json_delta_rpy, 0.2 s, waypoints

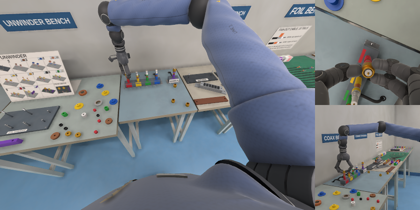R 836 86 104, 0 1 -100, 95 32 0, 15, tips 0 -21 158, 15 17 159, -15 16 159. Base. Camera 134 -17 564, 63 -12 -77, -18 -98 0

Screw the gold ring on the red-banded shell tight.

{"arm": {"rotation": {"roll": -0.4, "pitch": 0.1, "yaw": -6.0}, "grip": 0.00, "thumb": {"thumb_x": 0.0, "thumb_y": 5.7, "thumb_z": -2.8}, "index": {"index_x": 0.0, "index_y": -4.9, "index_z": -2.7}, "middle": {"middle_x": 0.0, "middle_y": -3.0, "middle_z": -1.0}}, "base": {"forward": -0.7, "left": 0.3, "turn_left": 0.0}}
